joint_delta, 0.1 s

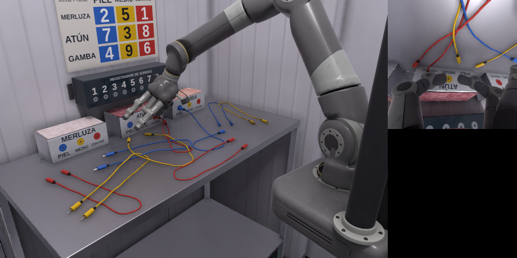R joints 13 30 34 96 -24 38 -97, 717 190 75, 39 24 -89, -38 92 8, 22, tips 0 -24 158, 30 125 157, 0 21 160, -30 125 156. Torso joints 682. Base. Camera -266 682 475, 76 -52 -39, -58 -82 -2

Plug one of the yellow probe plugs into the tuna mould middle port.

R486513507504483490476495t500503500i500500500m500497500r500500500 B500500500
